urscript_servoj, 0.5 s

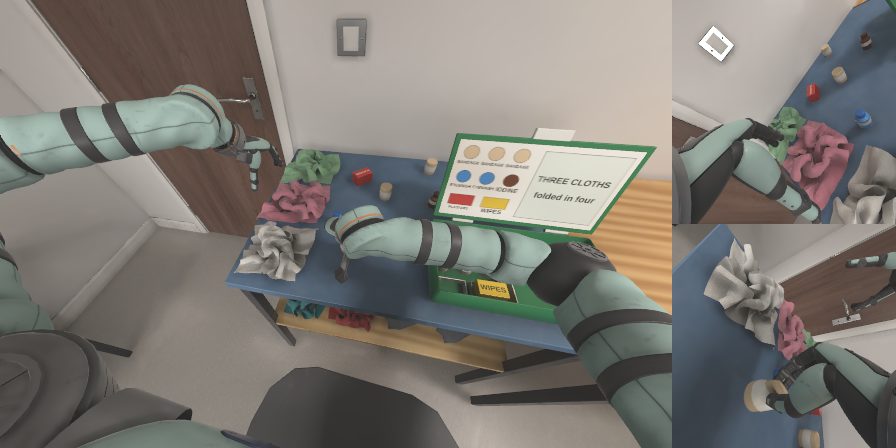R joints 76 21 -71 104 59 -91 60, 458 96 902, 32 -20 -93, 53 85 0, 13, tips 13 26 104, 18 50 105, 4 51 105. L joints 80 89 -68 115 93 -66 60, 520 299 1022, 0 0 -100, -98 18 0, 81, tips 13 10 103, 18 -89 104, 3 -90 105. Torso joints 235. Base. Head 14 43. Camera 143 22 1355, 61 18 -77, 24 -97 -3
servoj([1.3291, 0.3633, -1.2352, 1.8129, 1.0253, -1.5800, 1.0492]) # right
rq_move(215) # right
set_thumb([0.013, 0.026, 0.104]) # right
set_index([0.018, 0.050, 0.105]) # right
set_middle([0.004, 0.051, 0.105]) # right
servoj([1.3906, 1.5580, -1.1793, 2.0061, 1.6263, -1.1435, 1.0515]) # left
rq_move(0) # left
set_thumb([0.013, 0.010, 0.103]) # left
set_index([0.018, -0.089, 0.104]) # left
set_middle([0.003, -0.090, 0.105]) # left
set_torso([0.235])
set_base([0.000, 0.000, 0.0000])
set_head([0.2495, 0.7490])

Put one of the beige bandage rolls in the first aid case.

servoj([1.3615, 0.5784, -1.1298, 1.9912, 1.1995, -1.6254, 1.0059]) # right
rq_move(255) # right
set_thumb([0.013, 0.028, 0.103]) # right
set_index([0.018, 0.049, 0.105]) # right
set_middle([0.004, 0.050, 0.104]) # right
